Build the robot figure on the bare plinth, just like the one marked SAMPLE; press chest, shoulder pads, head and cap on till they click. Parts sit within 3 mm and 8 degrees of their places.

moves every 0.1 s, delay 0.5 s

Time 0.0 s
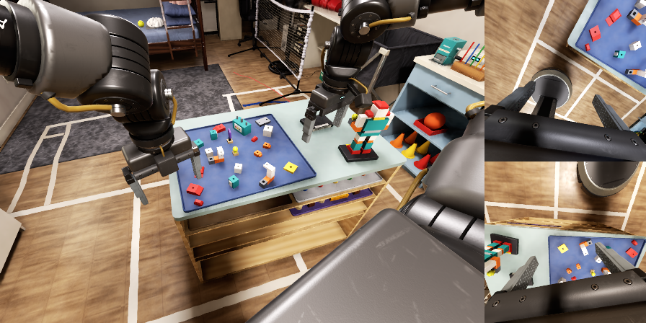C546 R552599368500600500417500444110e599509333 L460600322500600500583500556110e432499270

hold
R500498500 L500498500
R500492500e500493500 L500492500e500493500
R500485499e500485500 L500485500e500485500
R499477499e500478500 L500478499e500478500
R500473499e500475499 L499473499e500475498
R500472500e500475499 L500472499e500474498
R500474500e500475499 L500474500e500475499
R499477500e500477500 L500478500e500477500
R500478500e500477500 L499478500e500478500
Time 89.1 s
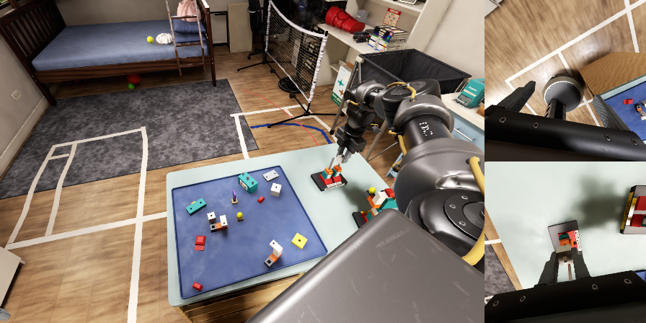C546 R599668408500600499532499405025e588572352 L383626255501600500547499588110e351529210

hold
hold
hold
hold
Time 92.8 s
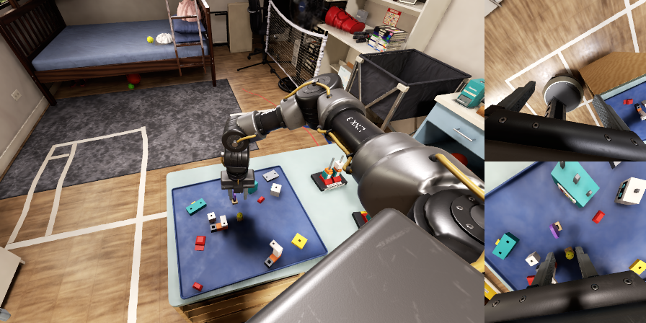C546 R488677365500600500599500514040e537573360 L383626255500600500547499588110e351529210

R493506497
hold
hold
hold
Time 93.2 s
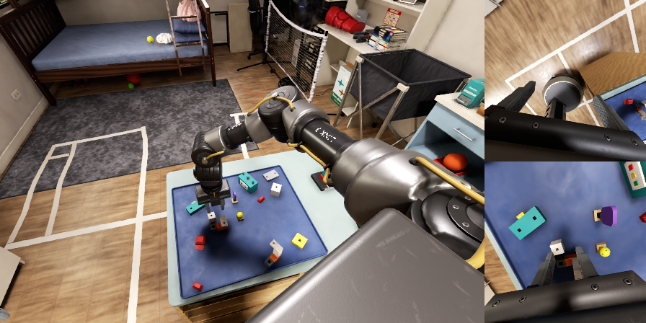C546 R471684358500600500594500533040e520578355 L383625255501600500547499589110e352529210

R500507501501499500500
R500514501
R500517500
R500515501
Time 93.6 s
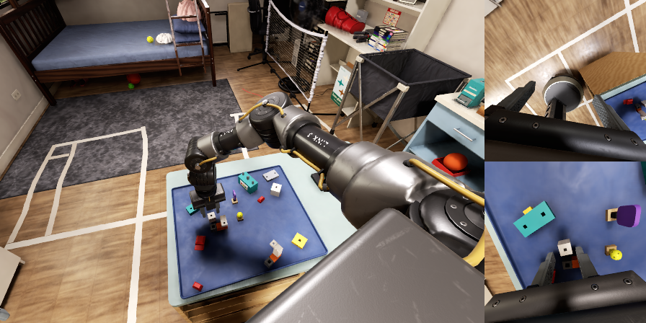C546 R469685358500600499594500535040e518579354 L383625255501600500547499588110e351529210

R500512500
R500508500500500501460
hold
hold
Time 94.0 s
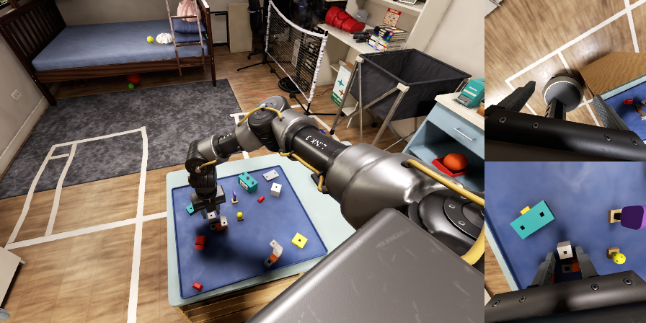C546 R469689358500600500593500536040e517582352 L383625255501600500547499589110e351529210

hold
hold
hold
R500498500
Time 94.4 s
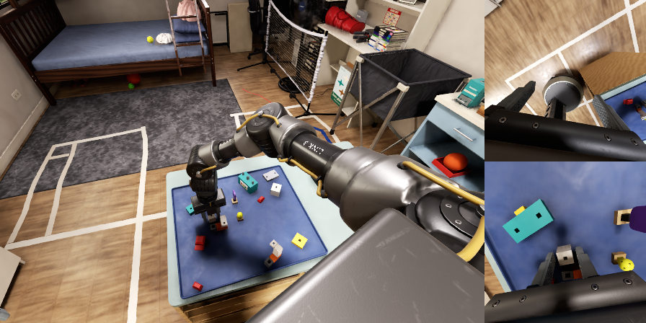C546 R469693358500600500593500536040e516585351 L383625255501600500547499589110e351529210

R501488500500501500500
R502475500500503500500
R509459503500510499500
R520451507500516499500
R536454515500521500500e543469518
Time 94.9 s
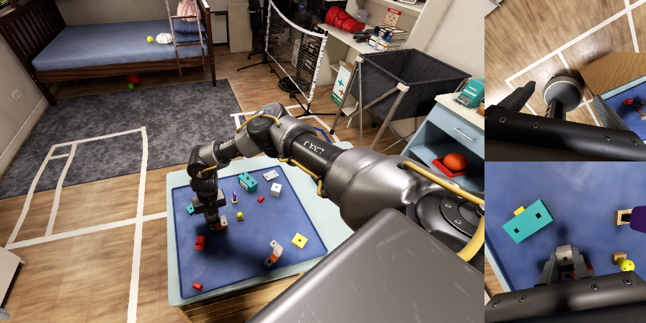C546 R469693358499600500593500535025e517585352 L383625255501600500547499589110e351529210

R550466520499522500500e555476515
R559478523499523500500e560484511
R563484524499523500500e561487507
R563488524499522499500
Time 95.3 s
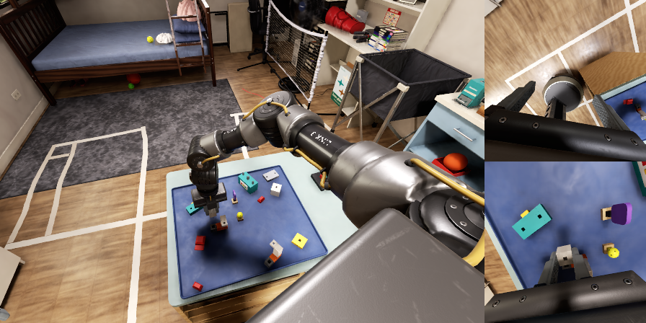C546 R474676360500600501598500520025e524576356 L383625255501600500547499588110e352529210

R563487524500522499500
R563487524500522500500
R562487524500522500500
R563487525500523500500
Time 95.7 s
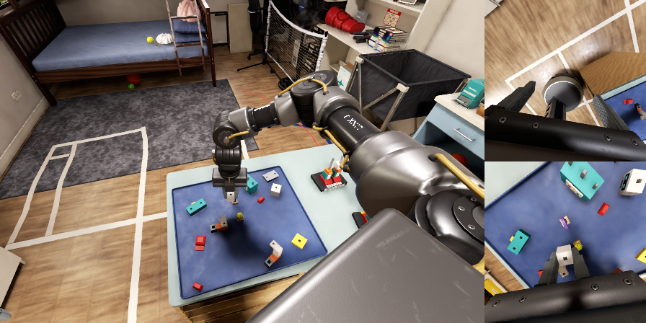C546 R497668369499600500599501489025e547568361 L383626255501600500547499589110e351529210

R562488525500523500500e545489488
R562488524500522500500
R562487524500522499500
R563486524500522499500
